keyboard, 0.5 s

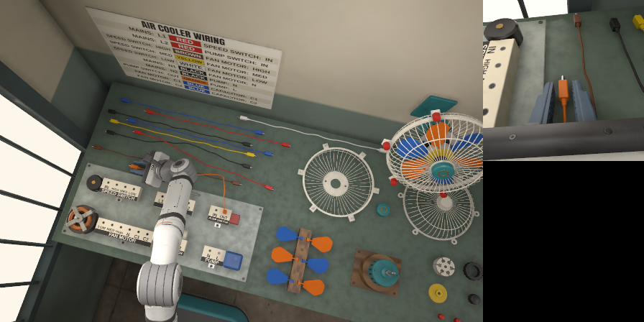R -361 1240 324, -82 53 22, 26 0 97, 22. Base. Camera 1255, 0 96 27, 100 0 0

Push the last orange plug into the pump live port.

> d1 r14 i1 q1 x22
